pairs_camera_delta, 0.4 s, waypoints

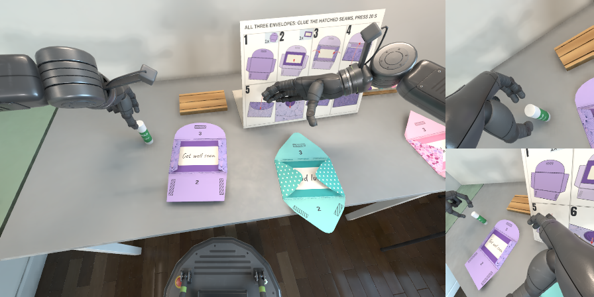R 149 -93 458, -69 71 11, -47 -56 69, 96, tips 15 -36 106, 21 130 107, 4 131 108, -12 131 105, -31 125 83. L -237 -84 488, 0 53 85, 31 81 -50, 42, tips 15 -19 124, 23 -75 125, 7 -75 125, -10 -40 66, -21 -39 60. Base. Head 0 49. Camera 493, 0 -53 -85

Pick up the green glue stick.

R: position x=+1 y=-18 z=-7 rotation rx=-14.1 ry=+2.6 rz=+22.1 thumb thumb_x=+0 thumb_y=+0 thumb_z=+0 index index_x=+0 index_y=+0 index_z=+0 middle middle_x=+0 middle_y=+0 middle_z=-1 ring ring_x=+0 ring_y=+0 ring_z=+0 little little_x=+0 little_y=+0 little_z=+0 | L: position x=+0 y=+0 z=+0 grip=-1 thumb thumb_x=+0 thumb_y=+0 thumb_z=+0 index index_x=+0 index_y=-1 index_z=+0 middle middle_x=+0 middle_y=+0 middle_z=+0 ring ring_x=+0 ring_y=+0 ring_z=+0 little little_x=+0 little_y=+0 little_z=-1 | base forward=+0 left=+0 turn_left=+0.0
